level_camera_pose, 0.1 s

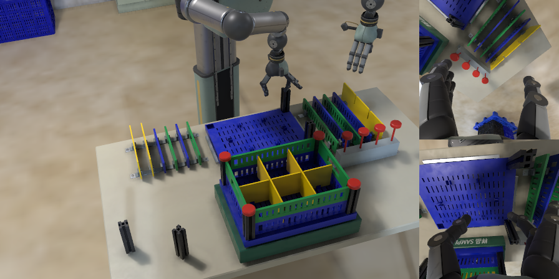R 216 1091 1575, 2 100 -2, 96 -1 27, 67, tips 0 -43 145, 23 101 131, 0 42 146, -23 98 134. L 528 916 1508, 1 100 1, 57 -2 82, 126, tips 0 76 145, 23 -74 147, 0 -74 147, -23 -74 147. Base. Camera 1314, -4 65 76, 100 6 0
R554773644502600498596499527067t500500500i500500500m500500500r500500500 L632729627501600501557498582126t500500500i500500500m500500500r500500500 B500500500

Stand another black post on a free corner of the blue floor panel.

R547770630501600498596499528070t500498500i500501498m500501500r500504496
